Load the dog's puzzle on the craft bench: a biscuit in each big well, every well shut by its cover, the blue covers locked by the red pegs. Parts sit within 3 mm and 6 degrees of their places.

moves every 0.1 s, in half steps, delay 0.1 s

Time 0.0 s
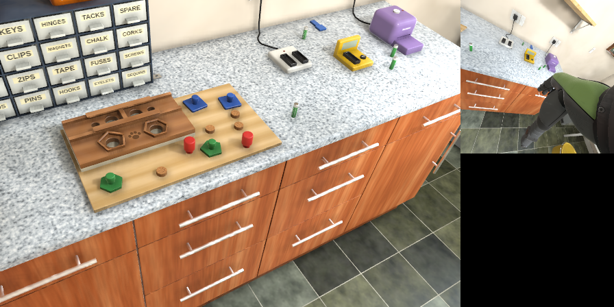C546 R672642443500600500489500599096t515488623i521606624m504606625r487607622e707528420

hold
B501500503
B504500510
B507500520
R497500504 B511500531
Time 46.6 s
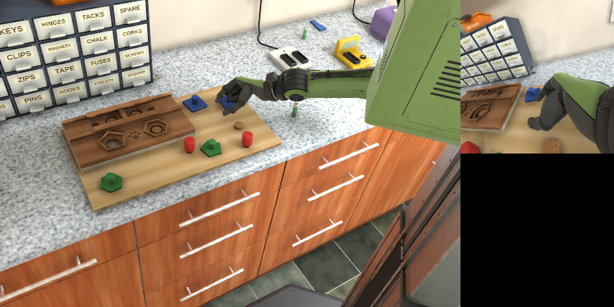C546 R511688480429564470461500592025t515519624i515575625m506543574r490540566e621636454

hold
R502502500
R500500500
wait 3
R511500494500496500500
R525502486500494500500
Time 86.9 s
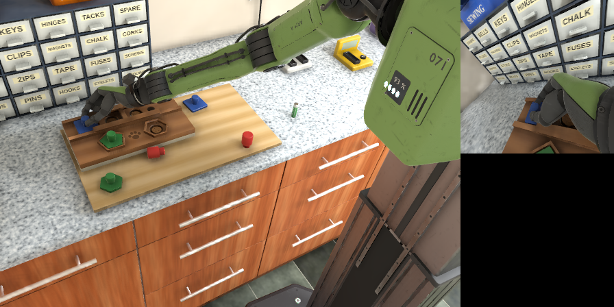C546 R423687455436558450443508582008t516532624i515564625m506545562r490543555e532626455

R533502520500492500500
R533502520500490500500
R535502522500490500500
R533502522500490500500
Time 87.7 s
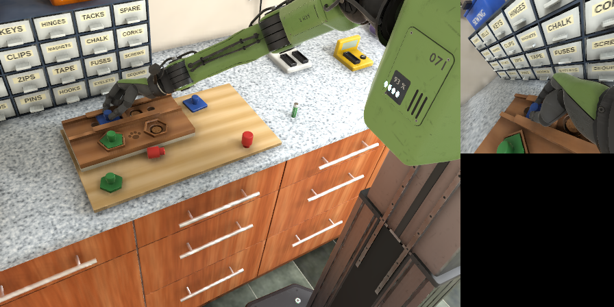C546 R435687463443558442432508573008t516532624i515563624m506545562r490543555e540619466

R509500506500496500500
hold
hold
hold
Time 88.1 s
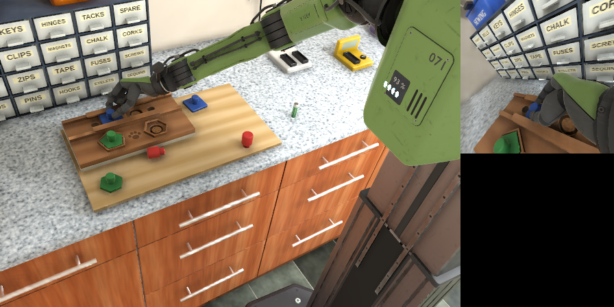C546 R437687464445558441431508572008t516532624i515563625m506545562r490543555e541618467

Rt500508498i501493499
Rt500503500i500498500
Rt500499500i500501500
Rt500497500i500502500
Rt500496500i500503500
hold
Ri500500499
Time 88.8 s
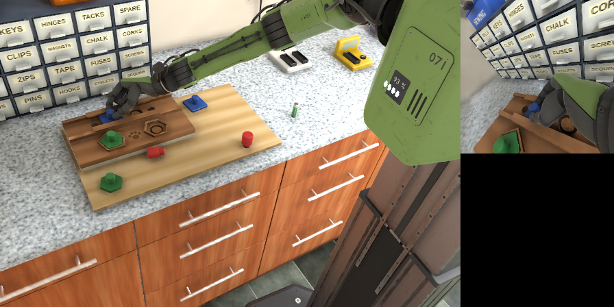C546 R437687464445558441431508572012t515529624i515566625m506545562r490543555e541618467

R500500500
R500498500t500497500i500501500m500500501r500500501
R503486505500496500500t500495500i500504501m500499505r500499502
R505472505500492500500t500495500i500504501m500499506r500498508
R507458497502486500500i500503500m500500506r500499507
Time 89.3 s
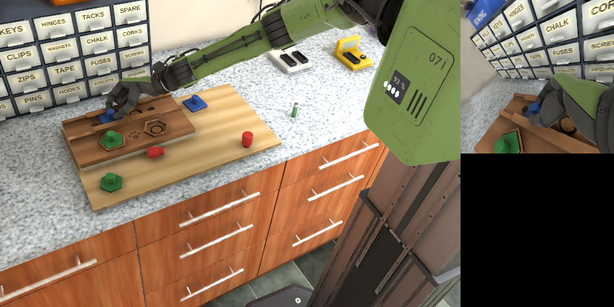C546 R437686464445559440430508571016t515525624i515568625m506545564r490543556e541617468

R506452477502480500500t500498500m500500506r500499506
R504458444500478502500m500499505r500499504
R503468415499480504500i500501500m500499504
R500482398499486504500m500500502
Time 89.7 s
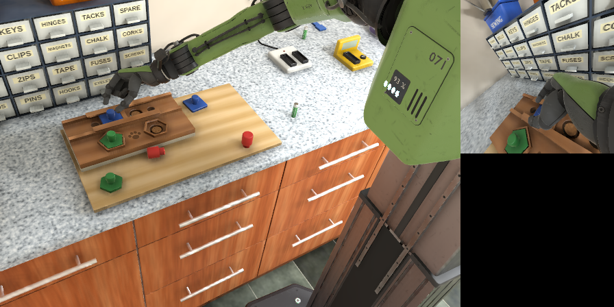C546 R438678459453559434422507562021t515522624i515571625m506544572r490541564e541609474

R499490392499492506500
R497496390499496508500m500500501
R496498389499498508500
R494500389499500506500
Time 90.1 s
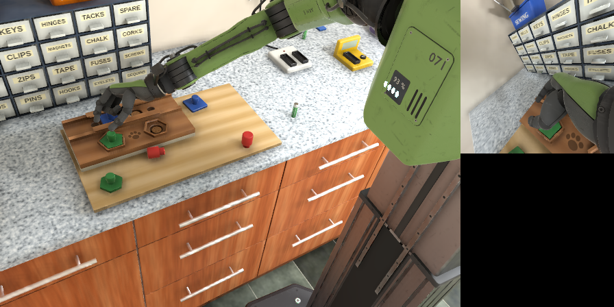C546 R438675437455557431418504557021t515522624i515572625m506544574r490540566e543614471

R494500389499500506500
R496500387501500504500
R496500387
R496500389
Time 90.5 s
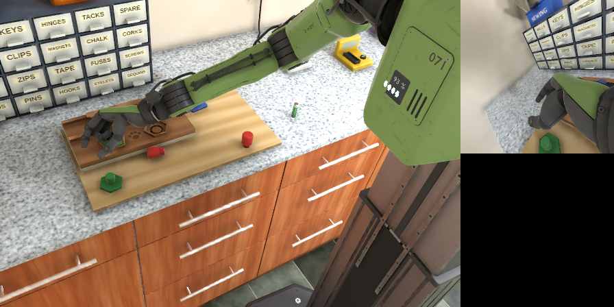C546 R437675414453555431418501557021t515522624i515572625m506543574r490540566e545628458

R495502391500498500500
R496506389502494500500
R495514391502492500500
R497520406
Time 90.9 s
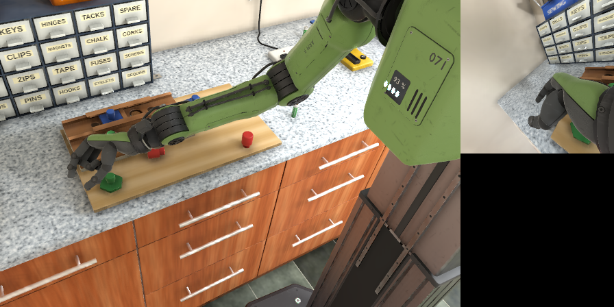C546 R435676392453555431417500556021t515522624i515572625m506543574r490540566e545640440

R499524427500494498500
R502520456
R502514478
R501506492500498500500
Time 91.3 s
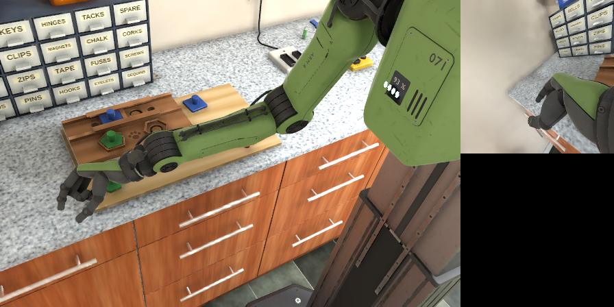C546 R435680376457556429415500552021t515522624i515572625m506543574r490540566e544645425

hold
hold
B500500499
B500500491
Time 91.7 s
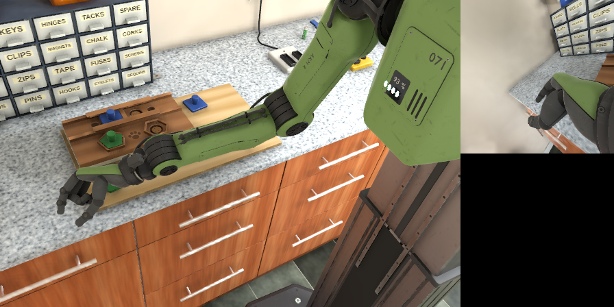C546 R435681375457556429414500552021t515522624i515572625m506543574r490540566e544645424

B500500475
R499500504500500500500 B500500456
B500500442
R501498504 B500500433
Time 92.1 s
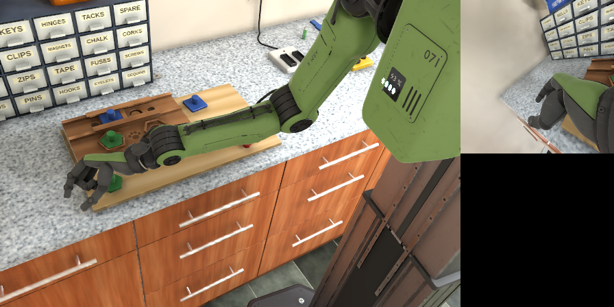C546 R435681392450556434421500561021t515522624i515572625m506543574r490540566e550645430

B500500430
R502500500 B500500433
B500500442
B500500454
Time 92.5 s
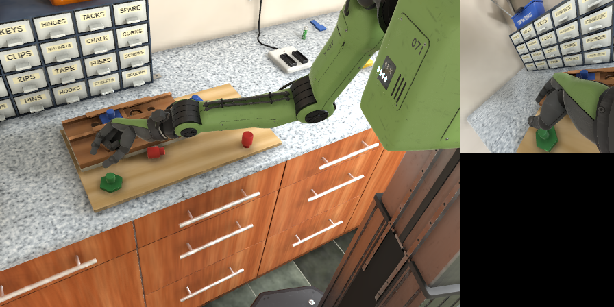C546 R441681420439556444432500573021t515522624i515572625m506543574r490540566e559645436

R498500498 B500500471
hold
R497500495
hold
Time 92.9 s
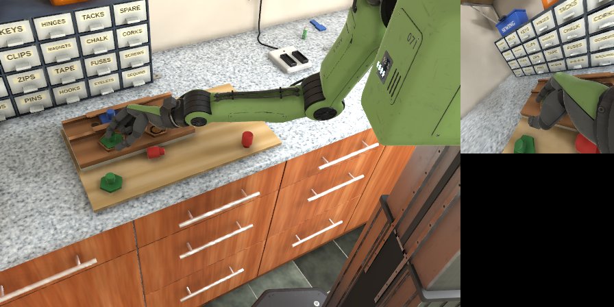C546 R445681431435556448438500578021t515522624i515572625m506543574r490540566e565645439

hold
hold
hold
hold
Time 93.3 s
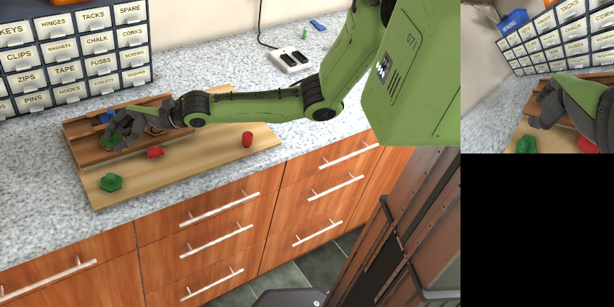C546 R445681430435556448437500578021t515522624i515572625m506543574r490540566e564645439

hold
hold
R505502485500498500500
R508504469500496500500
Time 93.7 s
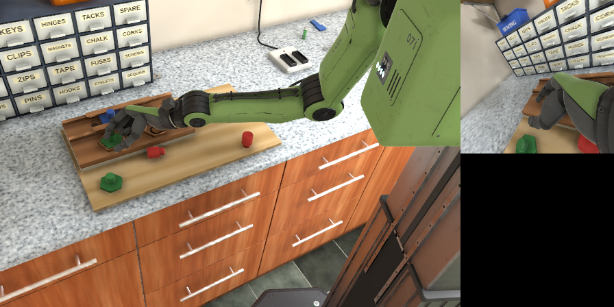C546 R445681430435556448437500578021t515522624i515572625m506543574r490540566e564645439

R511512451498494498500
R511518439499494494500
R505534438499494492500
R497544449499496494500
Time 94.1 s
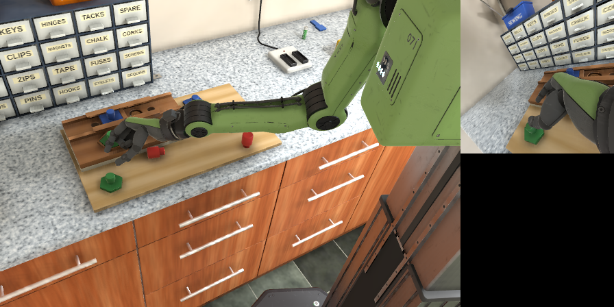C546 R447684419439557445434502575021t515522624i515572625m506543574r490540566e566646433

R494546466499496496500
R493536482
R495522493
R498510498
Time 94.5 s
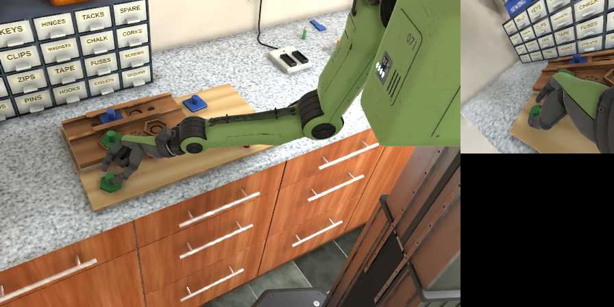C546 R446693413442558444433504574021t515522624i515572625m506543574r490540566e562647426

hold
R500500500
Rt500503500i500498500
Rt500511500i500490500
hold
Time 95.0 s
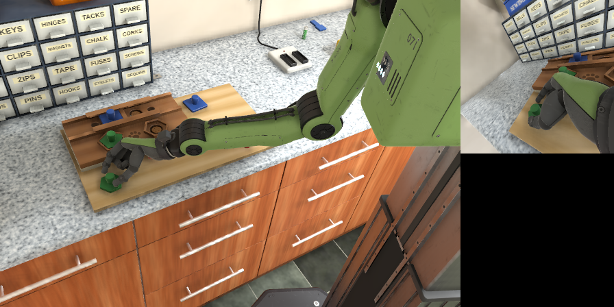C546 R446693413442558444433504574021t515522624i515572625m506543574r490540566e562647426

Rt500501500i500499500
Rt500504499i500496499m500500499r500500499
Rt501509498i501492498m500500497r500500497
Rt501511497i501489497
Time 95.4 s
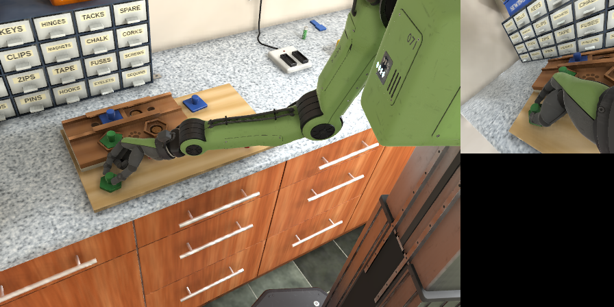C546 R446693413442558444433504574010t515529624i516565625m506543574r490540566e562647426

Rm500500497r500500497
Rt501510497m500500497r500500497
Rm500500497
Rm500500497r500500497
R500498500m500500497
R500484500m500500497r500501497
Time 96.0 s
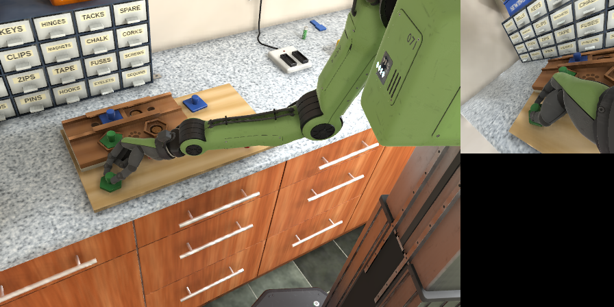C546 R446693413442558444433504574007t515532624i515563625m506543568r490540560e562647426

R502468502
R506448511500502500500m500500497
R514438525500504502500r500501499
R527442552500506502500
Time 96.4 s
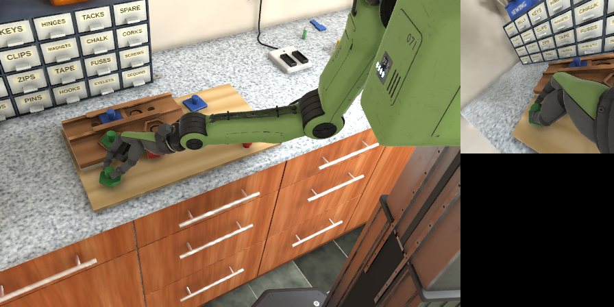C546 R446687414441559444433504574007t515532624i515563625m507544565r490541557e564647428

R539456578500510502500m500501499r500501499
R548474596500510500500
R549486600498510500500
R549494600498508500500
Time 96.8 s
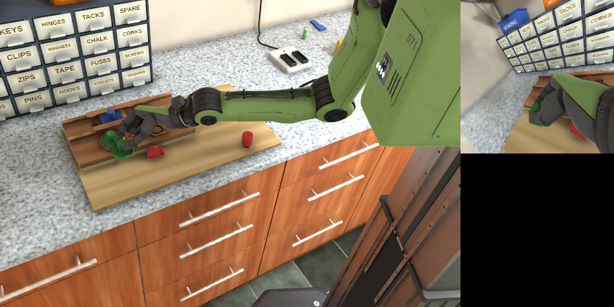C546 R453678429438558448438504578007t515532624i515563625m507544563r490542556e572644442

R547498600500506500500
R544504595
R537512586502500498500
R526520560
